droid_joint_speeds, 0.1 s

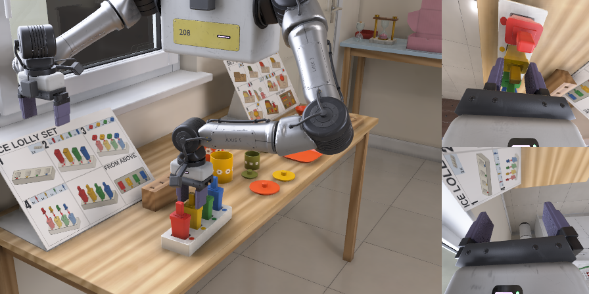R joints 52 32 -47 105 62 -115 54, 512 -188 336, 0 0 -100, 0 100 0, 94. L joints 49 35 -92 115 48 -83 -97, 340 106 113, 0 1 -100, -2 -100 -1, 41. Torso joints 419. Base. Camera 1361 731 747, -82 -44 -38, -48 88 1

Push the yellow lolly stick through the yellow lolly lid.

[0.00, 0.00, 0.00, 0.00, 0.00, 0.00, 0.00, 0.00, 0.02, 0.01, 0.01, 0.05, 0.03, -0.04, 0.01, 0.25, 0.000, 0.000, 0.000, 0.00]
